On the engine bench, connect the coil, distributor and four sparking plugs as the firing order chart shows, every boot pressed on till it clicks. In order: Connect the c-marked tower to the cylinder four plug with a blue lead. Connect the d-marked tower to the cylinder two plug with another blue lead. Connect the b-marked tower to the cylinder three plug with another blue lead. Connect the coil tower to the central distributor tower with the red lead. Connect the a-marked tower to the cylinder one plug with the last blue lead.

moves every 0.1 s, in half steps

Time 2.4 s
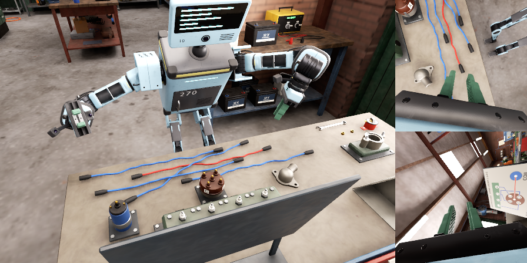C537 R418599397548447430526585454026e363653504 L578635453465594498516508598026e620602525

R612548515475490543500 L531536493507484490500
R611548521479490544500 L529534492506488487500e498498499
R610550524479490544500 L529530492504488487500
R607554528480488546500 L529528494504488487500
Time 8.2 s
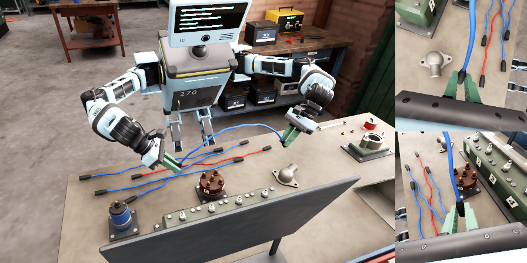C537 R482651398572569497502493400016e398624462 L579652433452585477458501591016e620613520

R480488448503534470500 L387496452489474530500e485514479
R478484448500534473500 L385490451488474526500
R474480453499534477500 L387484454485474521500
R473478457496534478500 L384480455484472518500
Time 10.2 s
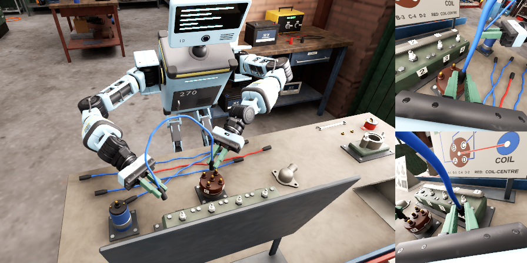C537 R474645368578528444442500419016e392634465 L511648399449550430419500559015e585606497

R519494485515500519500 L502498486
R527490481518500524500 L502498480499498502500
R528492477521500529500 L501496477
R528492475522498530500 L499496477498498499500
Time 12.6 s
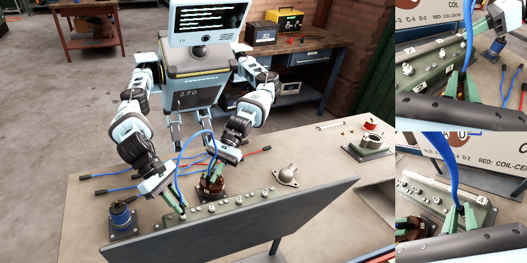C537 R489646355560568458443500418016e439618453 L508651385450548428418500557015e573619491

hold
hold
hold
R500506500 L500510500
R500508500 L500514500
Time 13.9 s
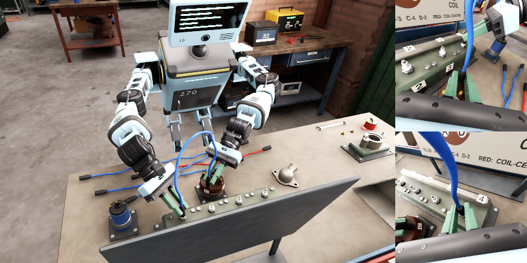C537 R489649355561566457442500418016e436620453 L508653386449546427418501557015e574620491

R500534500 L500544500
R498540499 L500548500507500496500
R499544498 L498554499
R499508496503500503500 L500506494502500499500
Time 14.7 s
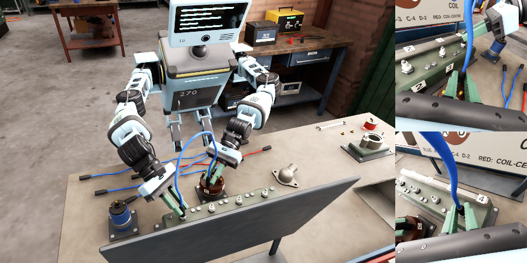C537 R489649355561567457442500418016e435620453 L508653385449545427418500557015e574620491

L500506494500500500500
R500506500501500502500 L500504494
R500504500501500502500 L500502494
R500502500 L500500494
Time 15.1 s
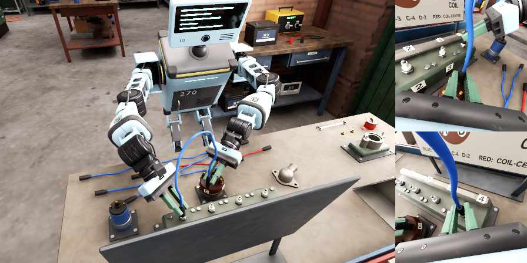C537 R489649355560567458443500418016e436620453 L508653385449546427418500557015e574620491

hold
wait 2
L500500500500500500500
hold
R498502499
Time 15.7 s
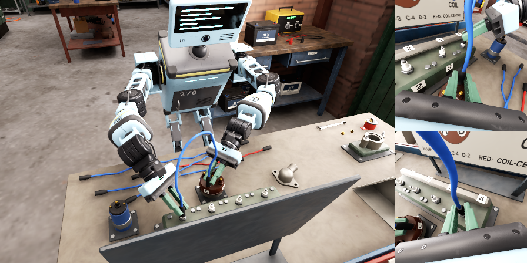C537 R489649355560568458443500418016e436620453 L508653385449546427418500557015e575620491

hold
R498502499500500500511 L499500498500500500510
L499500498500500500508
L500502500
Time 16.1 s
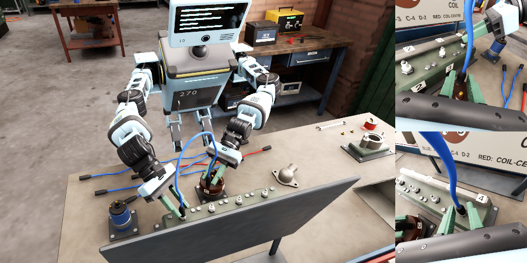C537 R489649355560568458443500418027e436620453 L508653385449546427418500557023e574620491

hold
hold
hold
R495498503 L503498503
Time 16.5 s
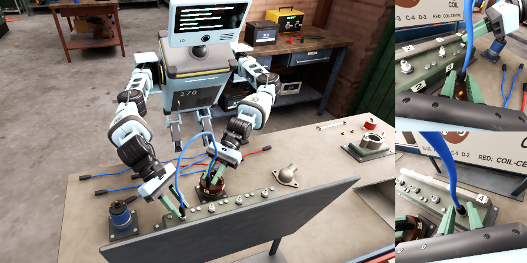C537 R489649355560568458443500418027e436620453 L508653385449546427418500557023e574620491

R480490513 L514490517498500499500
R462482524 L526482533
R449476537 L534476548
R439478544500496508500 L537478557504500495500
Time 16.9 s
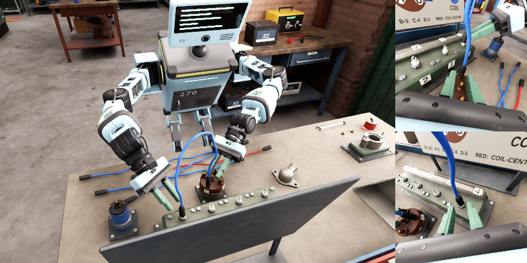C537 R482646360560568458442500418027e420619455 L513650392449545427418501557023e583612495

R421492547496492526500 L539484560510504480500
R407510552496486543500 L536492555519508466500
R400526554495478557500 L529504550526514454500
R395536552496472568500 L527510550532518447500
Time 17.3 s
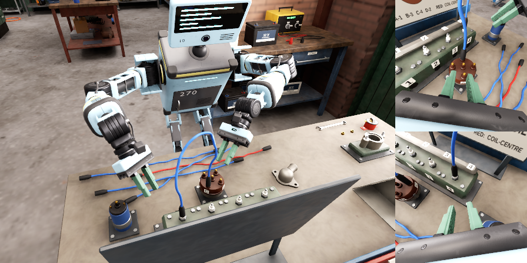C537 R462647371542581460454481413027e403614461 L521648404458565436423512562023e589602500

R393538550501470573500 L529514550537520444500
R391532549505468575500 L532516553540522443500
R388526546512466572500e486474512 L536520561545524440500
R387520543519466570500 L541522566549524440500
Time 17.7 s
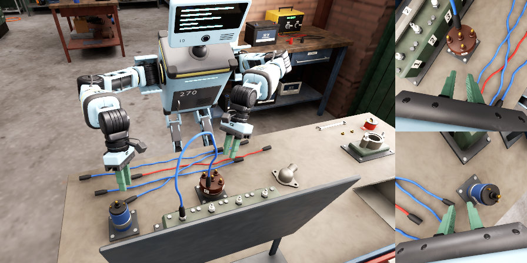C537 R438654382502595468491468406027e396609465 L528651416484592464441520578023e580597499

R386516541525464570500 L546524570551524442500
R390518538530466567500 L548532571552524445500
R405530532529472557500 L544546563548520452500
R426542524524478545500 L531554549540516464500
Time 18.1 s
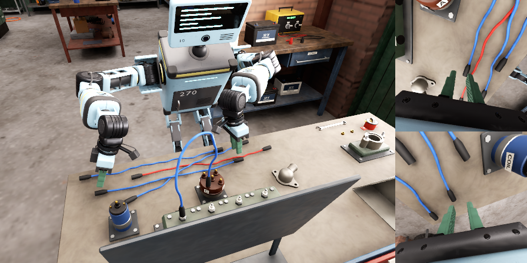C537 R415659390463591481525490404027e394608466 L538658430520598499462508592023e568598495

R458546515515488525500 L517552528525510480500
R484534506507496511500 L507540512511504493500
R495518503 L503520505
hold
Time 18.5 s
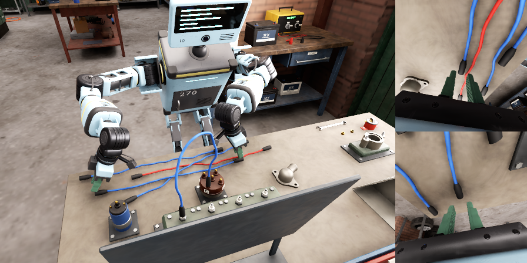C537 R409666392453587485531501405027e394610466 L541666434529595509466501594023e566603493

L498500501
hold
hold
R510508501497500503500 L506510500502498499503e494500500
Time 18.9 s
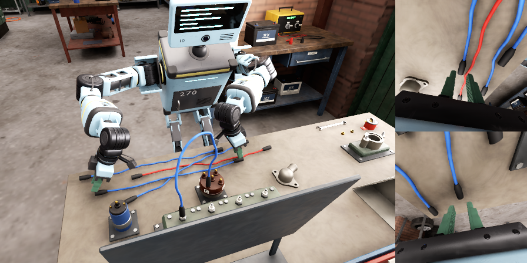C537 R409666392453587485531501405027e394610466 L541667434529595510466501594023e566603493

R518518503496502505500 L511520499503496497500
R513530504 L509530498
R506536502499500502500 L504538499501498498500
R502534501e506504495 L502534501
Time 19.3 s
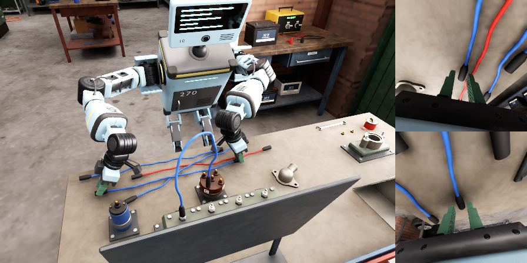C537 R412673393450585484531500405027e395613464 L542674434530595512464500593026e565606492

R502528501e506504495 L499528502
R500514500 L500516500
R498506499
hold
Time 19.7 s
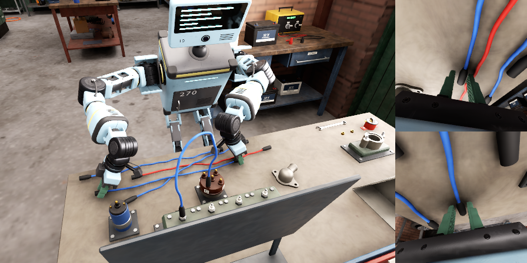C537 R412676393450585484531500405027e396613464 L542675434531595512464500593026e564607492

hold
R501502498499500502474 L502508501500500500474
hold
R500502500500500500500
hold
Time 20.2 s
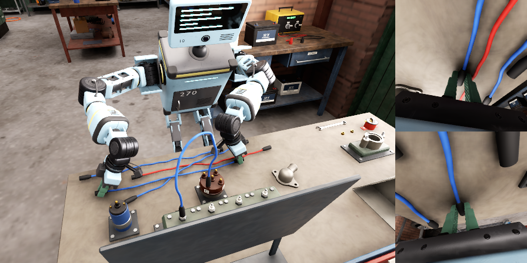C537 R412676393450585484531500405016e396613464 L542676434530595512464500593016e565608492

hold
hold
R500500500501500498500 L501500498499502502500
R502488499504500487500 L501490498497502511500
R506472500508500473500 L499476498491504522500
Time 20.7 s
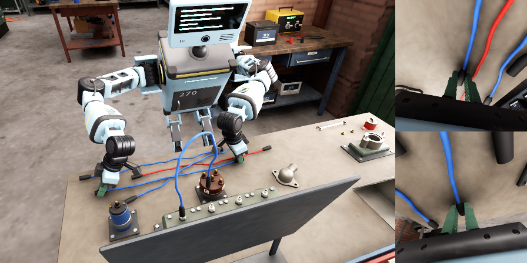C537 R412674393456589486531500405016e395613464 L542675434525596510465500594016e567607492

R515454505513502458500 L499460498485506537500
R526444510516502446500 L501450498481506549500
R542442513518500441500 L502446499481506557500
R556444517519500437500 L504448501480504561500
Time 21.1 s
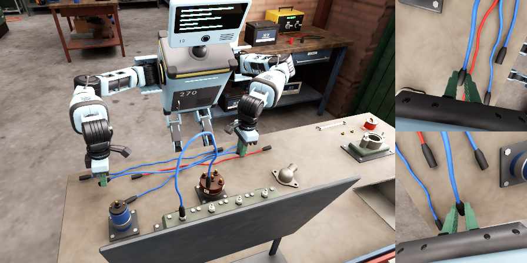C537 R419662395495600498530500405016e392612467 L543664434488599495470501595016e587602499

R573448522519502435500 L507450498477500562500
R589450524520504433500 L507450492475492563500e604532558
R602458522516512434500 L496458472475478563500e577540544
R605464519513522435500 L485466445475466557500e548538529
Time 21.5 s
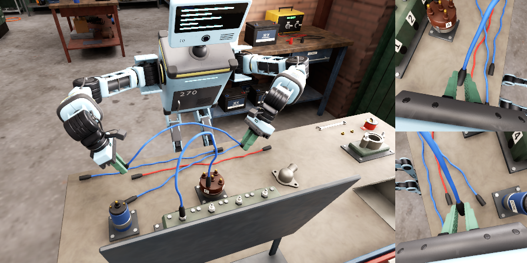C537 R440652400544590509523499403016e391614467 L543654429448581472458503590016e609608510

R604472514513530441500 L470476420475452549500
R597478510510536451500e470524518 L462482409479444542500
R577484508506530464500e473514521 L467484428483452528500
R552486507502520478500 L482486455487466515500
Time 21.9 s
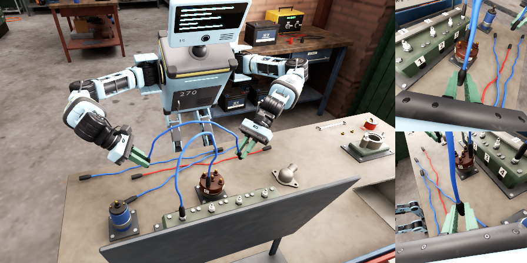C537 R458648402571570501501501400016e385618470 L536650413445560442428500569016e608610509

R541488508500516485500 L488486469489474509500
R539488508500516487500 L490486470491476508500
R538490507500516487500 L488486471492476506500
R536490506497516489500 L488488476492480506500e459450492
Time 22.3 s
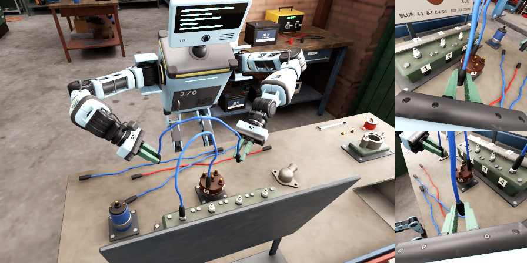C537 R467645404577563492489501401016e382619472 L534647406453552428416501555016e601599508

R530490505497512491500 L491490483493484504500e492504493
R530490505498510493500 L497488482493484504500e509538490
R530492505498510493500 L502486480491484503500e509540490
R525492506498510493500 L497486480491484503500
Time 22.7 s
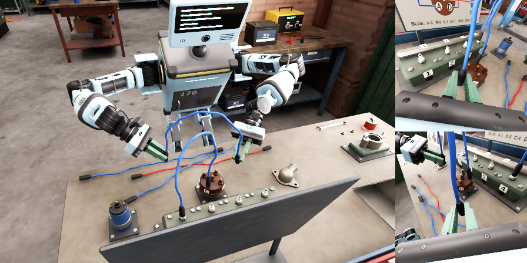C537 R474643405580558484480500402016e381619474 L533645402461546420411501545016e601603506

R524492505498510493500 L495486482491484503500
R526492504498510493500 L497486482491484503500
R528492504498510493500 L497488482491486503500e497536489
R537496503497510491500 L495492474490484505500e489544482
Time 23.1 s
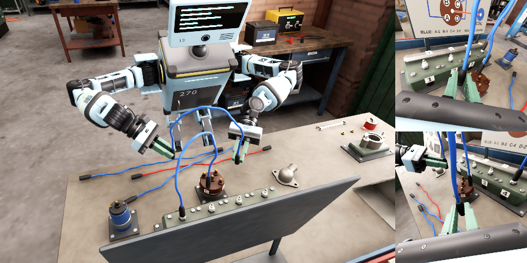C537 R480641406581553477473500404016e380619474 L532642398469540413406501534016e600610503

R559508499495512488500 L491500453486478506500
R570518496497512489500 L488512442484480506500
R557520492498508493500 L490518451488488505500
R533520493499504498500e521494485 L495518469e481524492
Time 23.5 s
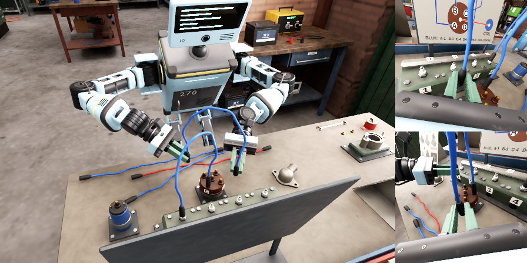C537 R492645405583547470466500406016e385619470 L530645388479531407403500522016e592622497

R513510498 L495508488
hold
R500498500
L500502500
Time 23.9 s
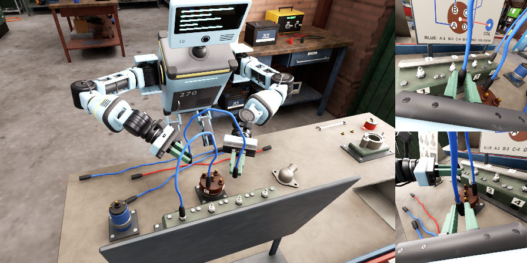C537 R493645405583547470466500406016e386618469 L530645387479531407403500522016e591623497

hold
hold
hold
hold
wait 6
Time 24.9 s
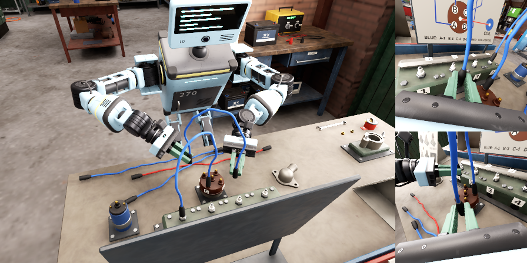C537 R493645405583547470466500406016e386618469 L530645387479531407403500522016e591623497

R508502494 L503496482500498500500
R517504486 L508494465
R525506480 L510494453
R529506479501500498500 L509494448
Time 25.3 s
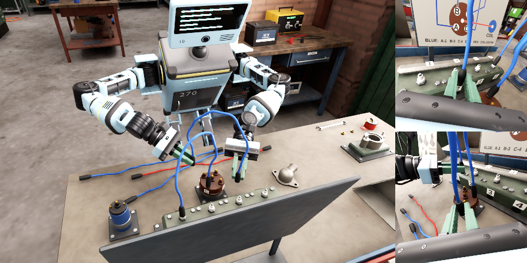C537 R497646403583547470466500406016e390619467 L531644380479531407402500522016e586622495

R531504480 L505496449501498498500
R530506482 L502498452e440490484
R530506484 L499504460e443494487
R527508487 L499506468
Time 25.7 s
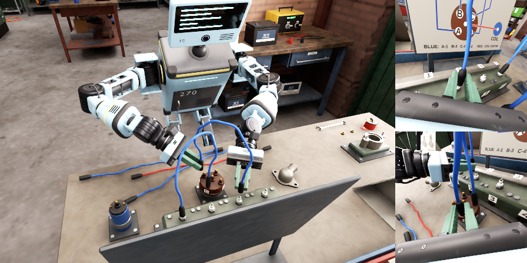C537 R503647398583547470466501406016e397619463 L532644370480531407402501521016e574620491

R517508493 L499508483
hold
hold
hold
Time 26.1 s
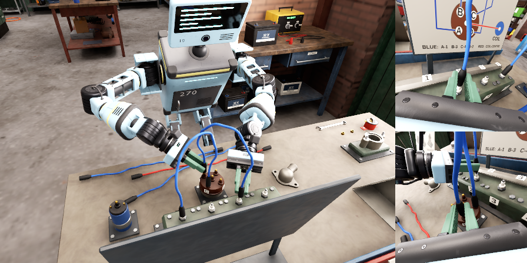C537 R505648398583547470466501406016e399619462 L532645368480531407402501521016e570621490

L500500500
hold
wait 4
R500502500 L498502499
R500504500 L496504499
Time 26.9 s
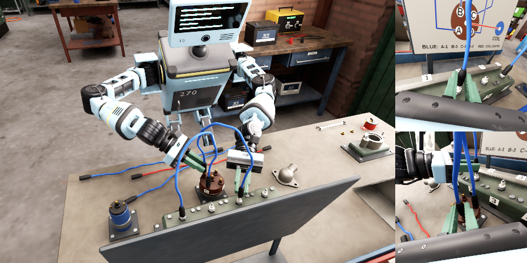C537 R505649398583547470466501406016e398619462 L532645368480531407402501521016e570621490

R500508500 L496508499
R500510500 L498510499
R499512502 L498512499
R499512502 L498510499
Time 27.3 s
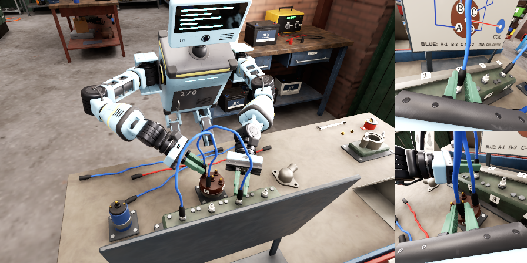C537 R505651398583547470466501406016e398620462 L531647367480531407402501521016e569623490

R500512500 L500510500
R501512498 L501514498
R500514500 L501516498500500500500
R500516500 L499518498
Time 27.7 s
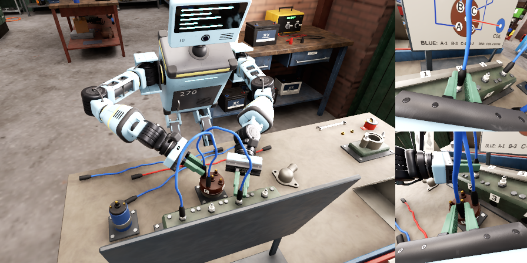C537 R505652398584546469466500406016e398622462 L531648368480530407402501521016e569624490

R500520500 L499522498
R500522500 L499524498
R500526500 L499528498
R500530500 L499532498
